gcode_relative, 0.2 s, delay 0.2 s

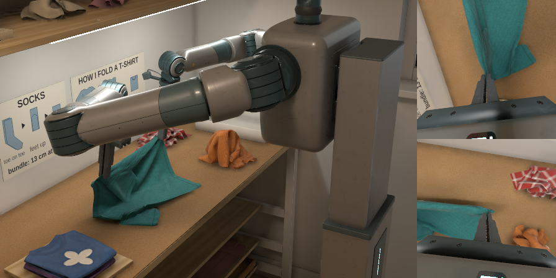R 615 -159 146, 19 0 -98, 0 -100 0, 3. L 608 156 134, 19 0 -98, -98 0 -19, 4. Base. Camera -471 1395 892, 47 -80 -37, -87 -50 -1

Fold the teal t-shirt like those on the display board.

T1 G91 G1 X17.7 Y-0.2 Z-10.7 A-0.2 B1.8 C0.1 S6.2
T2 G91 G1 X17.3 Y0.1 Z-16.2 A-0.4 B2.0 C0.0 S6.2
